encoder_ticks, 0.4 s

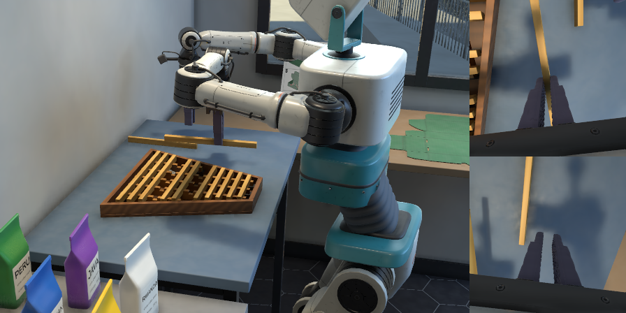R joints 91 27 -85 63 -92 95 24, 590 -210 924, 0 0 -100, 20 -98 0, 16. L joints 95 1 -92 82 -86 78 -85, 443 -108 921, 5 -17 -98, 25 -95 18, 10. Torso joints 330. Base. Camera -285 1523 1617, 35 -85 -39, -92 -39 2
3078,2359,1078,2762,1001,3126,2321,16,3128,2065,998,2977,1072,2939,1079,10,330,0,0,2048

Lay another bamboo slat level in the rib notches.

3079,2359,1078,2762,1001,3127,2321,16,3181,2186,969,3087,1075,2951,1392,0,330,0,0,2048
